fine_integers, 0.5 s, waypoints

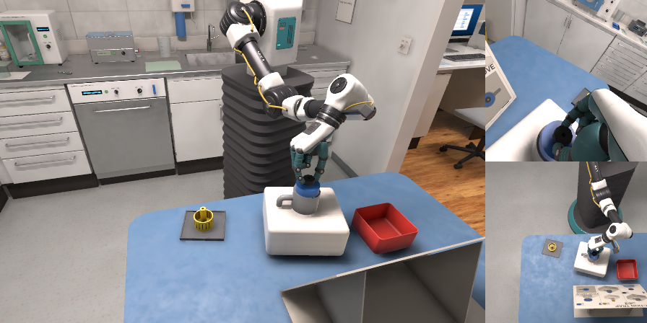R 575 -330 192, 24 -7 -97, -28 -96 0, 12, tips 15 27 124, 16 65 125, 6 43 70, -10 40 62, -21 40 56. Base. Camera 969 -798 623, -69 47 -55, 55 83 2
57542,-32960,19211,30529,-4349,3814,1191,1518,2738,12372,1582,6514,12489,624,4344,6995,-996,4003,6216,-2131,3985,5579,0,0,0

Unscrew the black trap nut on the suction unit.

57636,-33034,19225,28462,13199,-170,0,1616,3951,12030,1743,5291,12142,631,4349,6407,-983,4104,5669,-2102,4070,5169,-5,-2,4
